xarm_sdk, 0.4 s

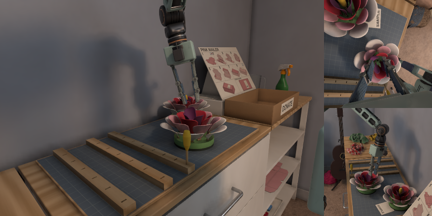R 517 -211 963, -21 -9 -97, -83 -51 22, 32. Base. Camera 75 369 1108, 69 -68 -25, -71 -70 -3
arm.set_servo_cartesian([516.7, -211.3, 962.5, 167.1, 1.7, -59.2])
arm.set_gripper_position(194)
base.move(0.0, 0.0, 0.0)

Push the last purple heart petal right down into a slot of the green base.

arm.set_servo_cartesian([526.9, -214.2, 962.5, 164.9, 1.5, -62.0])
base.move(-0.1, 0.0, 0.0)
